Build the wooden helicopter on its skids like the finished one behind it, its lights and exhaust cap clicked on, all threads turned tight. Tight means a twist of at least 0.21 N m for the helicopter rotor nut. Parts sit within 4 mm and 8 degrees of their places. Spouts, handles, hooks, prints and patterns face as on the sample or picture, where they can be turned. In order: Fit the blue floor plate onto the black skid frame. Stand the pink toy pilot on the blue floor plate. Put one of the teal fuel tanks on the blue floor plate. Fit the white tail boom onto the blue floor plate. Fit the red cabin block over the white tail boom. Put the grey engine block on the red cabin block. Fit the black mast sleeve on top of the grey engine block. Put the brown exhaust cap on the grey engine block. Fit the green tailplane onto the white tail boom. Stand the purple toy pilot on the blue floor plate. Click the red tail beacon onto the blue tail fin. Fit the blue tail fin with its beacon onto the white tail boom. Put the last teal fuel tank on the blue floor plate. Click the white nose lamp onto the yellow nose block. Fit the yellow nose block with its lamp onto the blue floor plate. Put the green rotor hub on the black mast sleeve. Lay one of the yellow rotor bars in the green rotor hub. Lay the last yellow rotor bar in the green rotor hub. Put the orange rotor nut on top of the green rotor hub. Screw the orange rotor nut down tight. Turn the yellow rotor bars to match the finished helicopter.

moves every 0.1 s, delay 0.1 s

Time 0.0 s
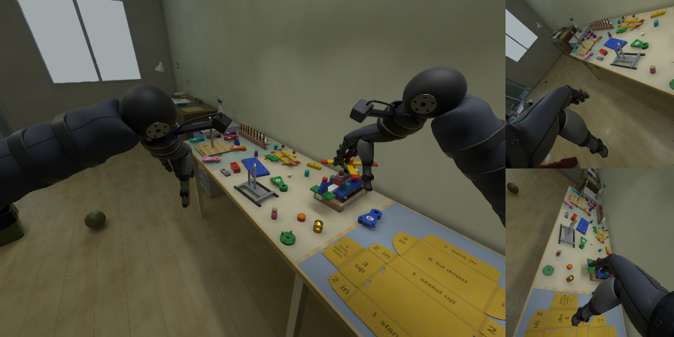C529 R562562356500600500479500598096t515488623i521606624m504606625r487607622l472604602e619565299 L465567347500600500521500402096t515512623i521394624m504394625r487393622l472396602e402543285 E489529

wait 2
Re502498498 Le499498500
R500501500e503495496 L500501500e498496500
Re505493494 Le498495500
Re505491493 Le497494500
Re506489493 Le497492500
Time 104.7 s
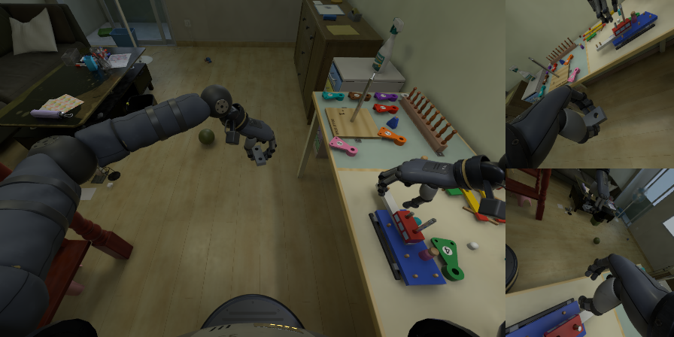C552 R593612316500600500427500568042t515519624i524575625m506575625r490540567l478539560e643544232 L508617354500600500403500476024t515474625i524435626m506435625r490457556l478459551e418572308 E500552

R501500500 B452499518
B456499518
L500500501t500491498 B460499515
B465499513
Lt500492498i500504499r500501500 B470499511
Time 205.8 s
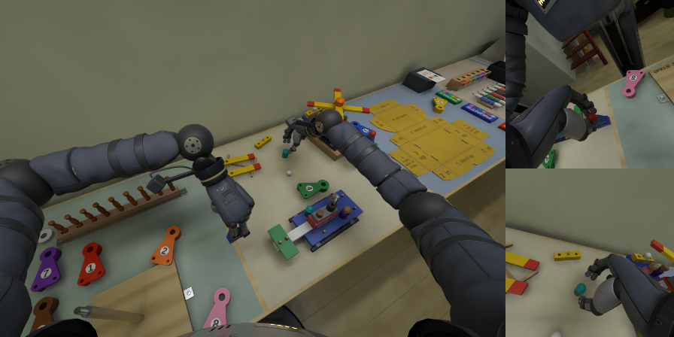C552 R537640388476597496485500599041t515519624i523575625m506575625r490540566l479539560e593597296 L494619297503600496433505574011t515466623i524440625m506440624r490457556l478458551e404576299 E500552

L551498500499505498500t501483494i498508497m499509496
L547499501500505499500t502481493
L540502501500504499500t502480493i498510497m500510496
L526505500500503499500m500511496
L513508499i498510496
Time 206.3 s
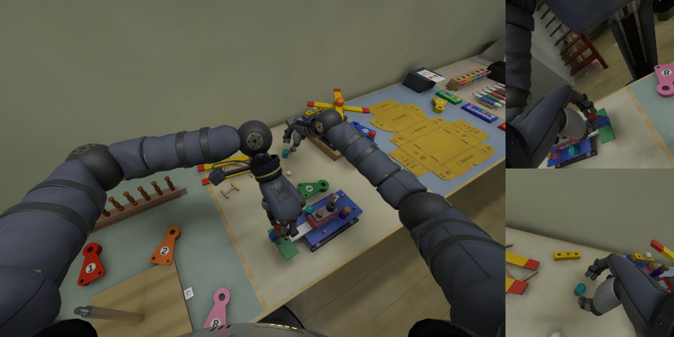C552 R537640388476597496485500599041t515519624i523575625m506575625r490540566l479539560e592597296 L520619298504600494441507580010t515465623i524440625m506440624r490457556l478458551e429578310 E500552

L504506500t502482493i498510496m500510495
L501503500t501485495i498508497m500509496
Lt501488496i499506498m500507497
Lt501488496
Lt501489496i499505498m499506497
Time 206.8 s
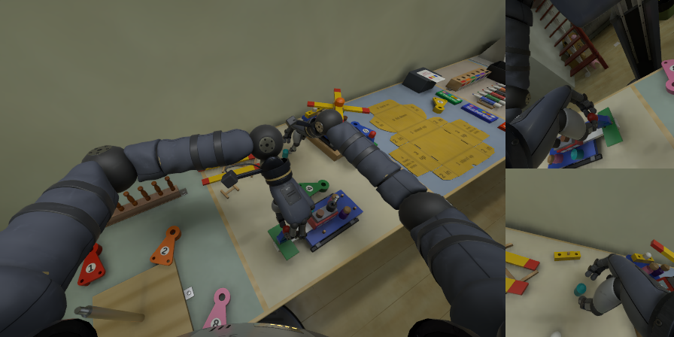C552 R537640388476597496485500599041t515519624i523575625m506575625r490540566l479539560e593597296 L524621298505600494442508581011t515466624i524440625m507440625r490457556l478458551e433580310 E500552

Lt501489497
hold
Lt502484495i499508498m500508497
Lt502481493i499509497m500509496
Lt502482493
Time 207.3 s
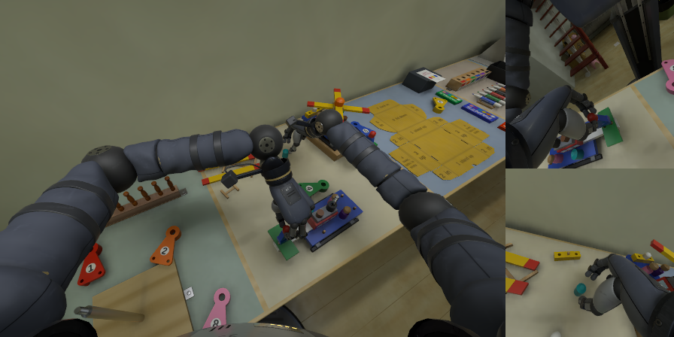C552 R537640388476597496485500599041t515519624i523575625m506575625r490540566l479539560e593597296 L524621298505600494442508581011t515466624i524440625m506440624r490457556l478458551e433580310 E500552

Lt502485494i498508497m500508496
Lt501486496i498507498m500508497
R500501500 Lt501487496m500507497
R498506499 L501501499501499502500t501485495m499508497
R496512499 L501503499501498504500t501487496i498506498m499507497
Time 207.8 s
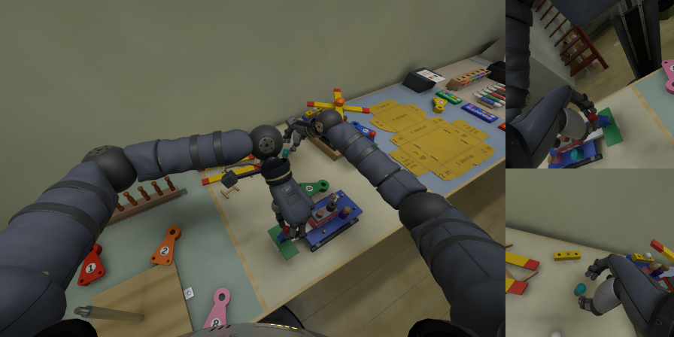C552 R537640388476597496485500599041t515519624i523575625m506575625r490540566l479539560e593597296 L524621298505600494442508581011t515466624i524440625m507440625r490457556l478458551e433580310 E500552

R496518499 L501504499t501489497m500506498
R498521499e497505498 L501505500t501491497i499505498m500505498
R499518499e498503498 L500506500
R500512500t500503500i500496500m500496500 L500507500t501491497i500504498
R500506500t500511500i500489500m500488500 L500507500t501490497i499505499
